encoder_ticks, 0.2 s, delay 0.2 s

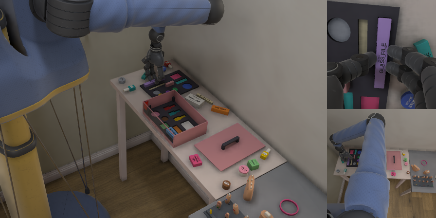R joints 78 10 -117 87 -61 -10 81, 679 66 32, -1 0 -100, 6 100 0, 15, tips 0 -19 176, 15 18 178, -15 18 178. Torso joints 930. Camera -453 -1245 1325, 51 56 -65, 76 -65 4
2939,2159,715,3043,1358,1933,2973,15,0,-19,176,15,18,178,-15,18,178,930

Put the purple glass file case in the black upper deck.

2938,2158,715,3040,1359,1932,2971,19,0,-22,177,15,21,178,-15,21,178,930
